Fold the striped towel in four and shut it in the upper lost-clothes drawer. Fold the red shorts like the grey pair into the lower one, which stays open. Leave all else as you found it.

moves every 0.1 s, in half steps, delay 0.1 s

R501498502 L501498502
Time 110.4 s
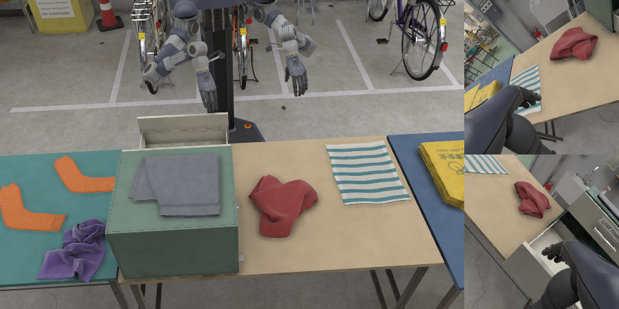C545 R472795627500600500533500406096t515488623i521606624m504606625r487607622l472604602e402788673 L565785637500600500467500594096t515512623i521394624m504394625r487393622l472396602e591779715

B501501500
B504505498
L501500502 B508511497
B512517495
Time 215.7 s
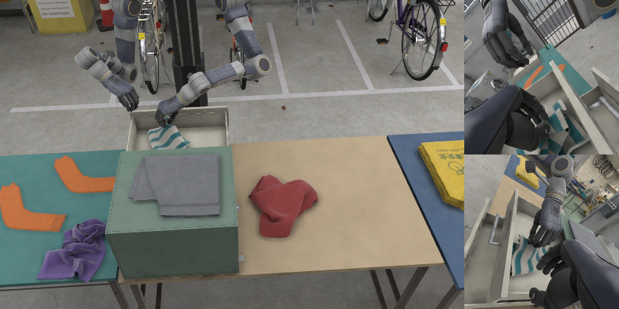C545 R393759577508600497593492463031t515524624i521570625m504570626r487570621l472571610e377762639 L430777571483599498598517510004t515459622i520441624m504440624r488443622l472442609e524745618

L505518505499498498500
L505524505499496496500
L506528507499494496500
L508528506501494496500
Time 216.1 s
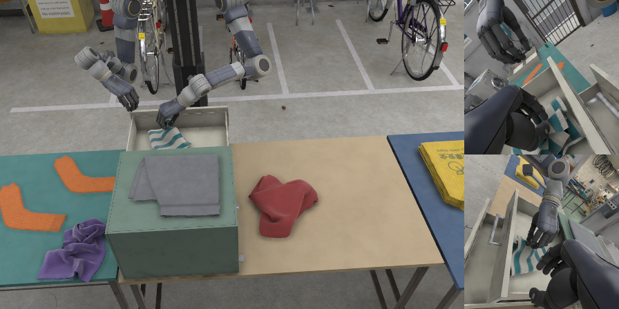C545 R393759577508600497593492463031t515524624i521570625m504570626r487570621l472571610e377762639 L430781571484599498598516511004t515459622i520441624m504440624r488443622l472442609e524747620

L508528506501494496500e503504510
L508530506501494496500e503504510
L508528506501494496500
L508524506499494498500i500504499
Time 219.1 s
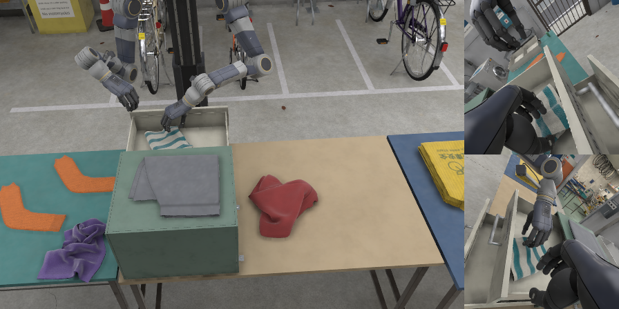C545 R393759577508600497593492463031t515524624i521570625m504570626r487570621l472571610e377761639 L436785573489599498597511519036t515479625i521427625m504428625r488428622l472426609e526749625

L510490499501502498500
L524480496500504494500
L537468490502504491500
L551462488504504491500e527468476
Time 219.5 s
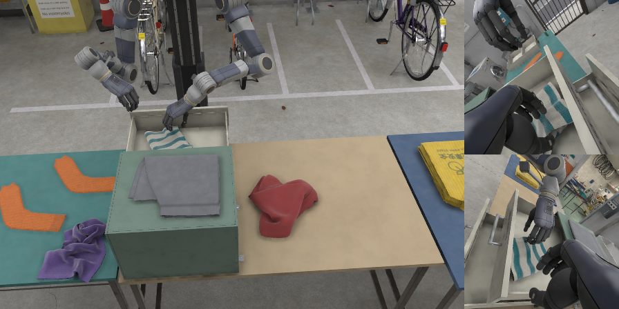C545 R393759577508600497593491463031t515524624i521570625m504570626r487570621l472571610e377761639 L440782572492600498598508517036t515479625i521427625m504428625r488428622l472426609e527747624

L561460487501504489500e532466481
L568462490501506489500
L573466492502504493500
L577470493
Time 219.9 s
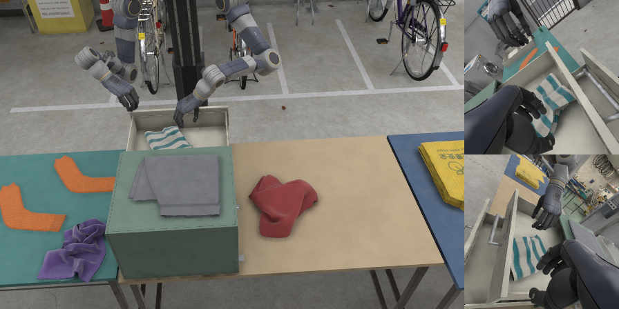C545 R393759577508600497593492463031t515524624i521570625m504570626r487570621l472571610e377761639 L454774569500600500599500514036t515479625i521427625m504428625r488428622l472426609e534741620

L579474495
L580478496e536486523
L576482498
L568486500
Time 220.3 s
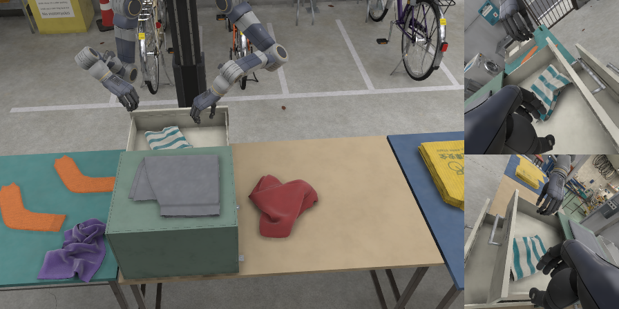C545 R394759577508600497593491463031t515524624i521570625m504570626r487570621l472571610e377761639 L471768567500600500599500514036t515479625i521427625m504428625r488428622l472426609e541739625

L554492502
L538496504
L519498503
hold
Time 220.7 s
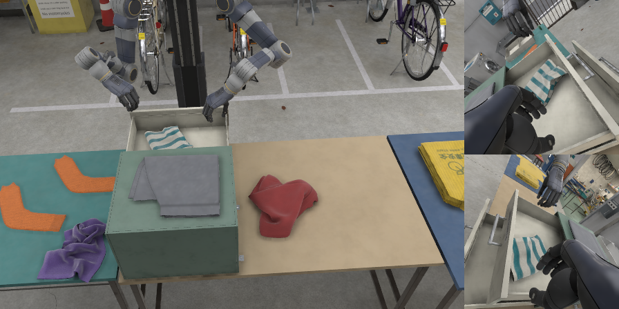C545 R394759577508600497593492463031t515524624i521570625m504570626r487570621l472571610e377761639 L482767567500600500599500514036t515479625i521427625m504428625r488428622l472426609e545738630

hold
hold
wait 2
L499498502
L497498503
